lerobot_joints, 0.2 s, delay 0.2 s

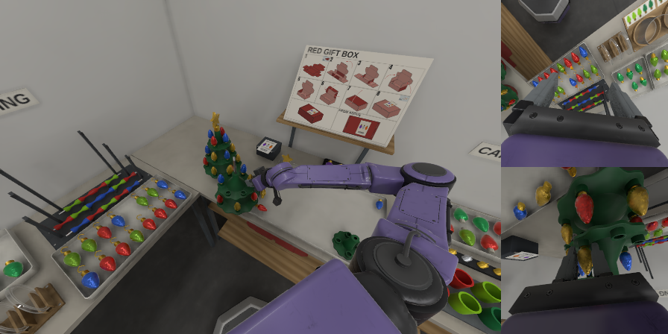R joints 76 79 86 129 -123 -54 69, 514 -252 163, 67 17 -72, -24 97 1, 28. L joints 168 44 16 89 -10 -110 34, 474 401 424, 0 0 -100, 21 98 -1, 94. Torso joints 752. Base. Head -28 46. Camera 120 -37 709, 61 -33 -72, -47 -88 0
{"right_j1.pos": 76.4, "right_j2.pos": 79.5, "right_j3.pos": 86.2, "right_j4.pos": 129.5, "right_j5.pos": -123.5, "right_j6.pos": -54.3, "right_j7.pos": 69.2, "right_grip.pos": 30, "left_j1.pos": 167.9, "left_j2.pos": 44.0, "left_j3.pos": 16.1, "left_j4.pos": 88.6, "left_j5.pos": -9.5, "left_j6.pos": -109.9, "left_j7.pos": 34.0, "left_grip.pos": 100, "t1.pos": 752.1, "forward.pos": 0.0, "left.pos": 0.0, "turn_left.pos": 0.0, "pan.pos": -27.9, "tilt.pos": 46.0}

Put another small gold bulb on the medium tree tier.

{"right_j1.pos": 78.6, "right_j2.pos": 77.6, "right_j3.pos": 85.6, "right_j4.pos": 120.9, "right_j5.pos": -113.2, "right_j6.pos": -45.0, "right_j7.pos": 48.0, "right_grip.pos": 42, "left_j1.pos": 167.9, "left_j2.pos": 44.0, "left_j3.pos": 16.1, "left_j4.pos": 88.6, "left_j5.pos": -9.5, "left_j6.pos": -110.0, "left_j7.pos": 34.0, "left_grip.pos": 100, "t1.pos": 752.0, "forward.pos": 0.1, "left.pos": 0.0, "turn_left.pos": 0.0, "pan.pos": -27.9, "tilt.pos": 45.8}
